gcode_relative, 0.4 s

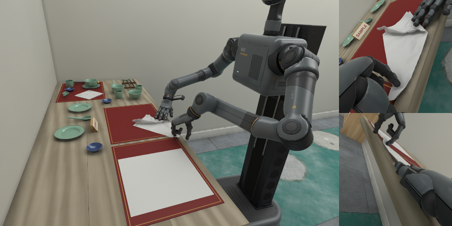R 459 -239 737, 17 30 -94, 46 82 35, 29, tips 58 103 74, 33 143 97, 6 154 100, -22 145 96. L 457 37 799, -4 3 -100, -84 54 5, 30, tips 17 -15 124, 26 -79 125, 6 -44 75, -13 -41 67. Base. Camera 759 849 1319, -26 -87 -42, -96 26 5

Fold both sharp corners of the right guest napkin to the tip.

T1 G91 G1 X19.5 Y0.5 Z0.6 A0.2 B0.1 C10.2 S28.2
T1 M100 (middle) 0.0 -0.4 1.3
T2 G91 G1 X-26.5 Y0.2 Z-8.3 A-7.5 B-11.0 C0.8 S28.5
T2 M100 (index) 0.1 1.4 0.1
